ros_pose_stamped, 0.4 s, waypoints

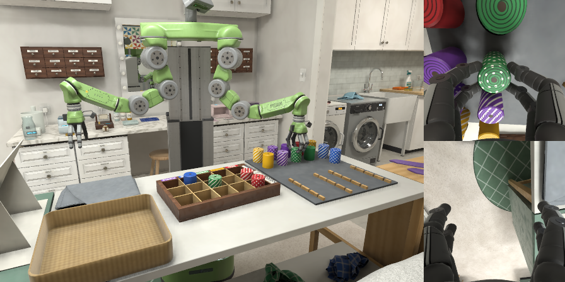R 178 -558 177, 0 0 -100, 100 1 0, 126, tips 18 -74 147, 18 74 147, -18 74 147, -18 -74 147. L 259 526 82, 0 0 -100, 96 26 0, 36, tips 19 26 146, 18 -26 146, -18 -26 146, -18 26 146. Base. Camera 1569 -197 535, -94 19 -27, 20 98 -1
right_pose: {position: {x: 0.1779, y: -0.5576, z: 0.1765}, orientation: {x: -0.702, y: -0.712, z: 0.000, w: 0.002}}
right_gripper: {position: 0.1261}
right_thumb: {thumb_x: 0.0184, thumb_y: -0.0739, thumb_z: 0.1467}
right_index: {index_x: 0.0184, index_y: 0.0737, index_z: 0.1467}
right_middle: {middle_x: -0.0184, middle_y: 0.0737, middle_z: 0.1467}
right_ring: {ring_x: -0.0184, ring_y: -0.0737, ring_z: 0.1467}
left_pose: {position: {x: 0.2589, y: 0.5261, z: 0.0823}, orientation: {x: 0.607, y: 0.794, z: 0.001, w: 0.000}}
left_gripper: {position: 0.0356}
left_thumb: {thumb_x: 0.0185, thumb_y: 0.0257, thumb_z: 0.1460}
left_index: {index_x: 0.0184, index_y: -0.0259, index_z: 0.1458}
left_middle: {middle_x: -0.0184, middle_y: -0.0256, middle_z: 0.1460}
left_ring: {ring_x: -0.0184, ring_y: 0.0256, ring_z: 0.1461}
base: {forward: 0.0000, left: 0.0000, turn_left: 0.000}

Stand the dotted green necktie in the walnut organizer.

right_pose: {position: {x: 0.1778, y: -0.5579, z: 0.1763}, orientation: {x: -0.702, y: -0.712, z: 0.000, w: 0.001}}
right_thumb: {thumb_x: 0.0184, thumb_y: -0.0738, thumb_z: 0.1467}
right_index: {index_x: 0.0184, index_y: 0.0736, index_z: 0.1467}
right_middle: {middle_x: -0.0184, middle_y: 0.0736, middle_z: 0.1467}
right_ring: {ring_x: -0.0184, ring_y: -0.0736, ring_z: 0.1467}
left_pose: {position: {x: 0.2725, y: 0.5115, z: 0.1531}, orientation: {x: 0.607, y: 0.795, z: 0.001, w: 0.000}}
left_gripper: {position: 0.0203}
left_thumb: {thumb_x: 0.0185, thumb_y: 0.0177, thumb_z: 0.1438}
left_index: {index_x: 0.0184, index_y: -0.0140, index_z: 0.1426}
left_middle: {middle_x: -0.0184, middle_y: -0.0138, middle_z: 0.1428}
left_ring: {ring_x: -0.0184, ring_y: 0.0135, ring_z: 0.1428}
